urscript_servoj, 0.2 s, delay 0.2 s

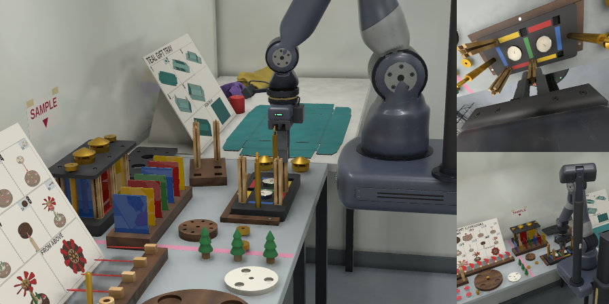R joints -9 21 130 1 29 8, 297 37 109, 0 0 -100, -1 -100 0, 16. Torso joints 536. Base. Camera 36 1616 620, 23 -93 -30, -97 -23 -3
servoj([-0.1491, 0.3726, 2.2662, 0.0091, 0.5063, 0.1466])
rq_move(219)
set_torso([0.536])
set_base([0.000, 0.000, 0.0000])

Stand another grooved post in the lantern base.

servoj([-0.1478, 0.3750, 2.2630, 0.0120, 0.5135, 0.1496])
rq_move(186)
set_base([0.000, 0.000, 0.0001])
